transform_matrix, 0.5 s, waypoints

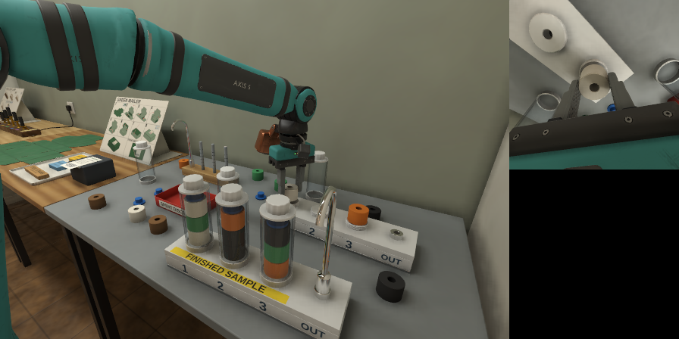R 677 -243 94, 0 0 -100, -75 66 0, 43. Camera 83 -430 396, 83 41 -37, 44 -90 -1
matrix: -0.661 -0.750 -0.001 0.677 -0.750 0.661 0.003 -0.243 -0.002 0.003 -1.000 0.094; gripper: 0.043

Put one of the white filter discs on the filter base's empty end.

matrix: -0.662 -0.750 -0.001 0.678 -0.750 0.662 0.003 -0.244 -0.002 0.002 -1.000 0.086; gripper: 0.058
